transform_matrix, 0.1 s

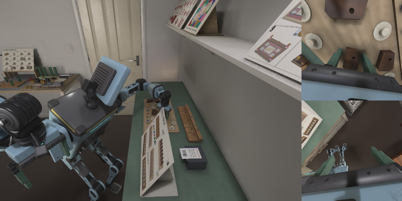R 376 -381 385, 0 0 -100, 0 -100 0, 110. L 403 482 23, -1 1 -100, -98 19 1, 58. Base. Camera 794 -489 793, -41 76 -51, 88 47 0
right matrix: 1.000 0.001 0.001 0.376 0.001 -1.000 -0.001 -0.381 0.001 0.001 -1.000 0.385; gripper: 0.110
left matrix: -0.186 -0.983 -0.011 0.403 -0.983 0.185 0.014 0.482 -0.011 0.013 -1.000 0.023; gripper: 0.058
base: 0.000 0.000 0.000

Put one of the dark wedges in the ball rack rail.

left gripper: 0.018
